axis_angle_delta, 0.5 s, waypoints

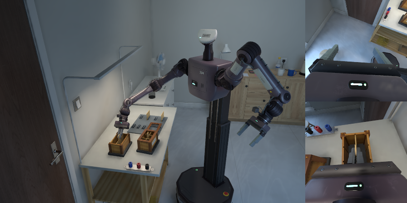R 663 -291 112, 55 50 -67, 67 -74 0, 3. L 269 511 377, 65 -21 -73, -38 -92 -8, 110. Base. Camera 1187 1094 1055, -47 -78 -41, -84 53 -4

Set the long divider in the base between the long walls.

right position: 0.0 0.0 0.2; rotation: -0.71 0.64 0.31 0.1; gripper: 2.0
left position: 0.0 0.0 0.0; rotation: 0.90 -0.43 0.02 0.1
base: 0.0 0.0 0.0
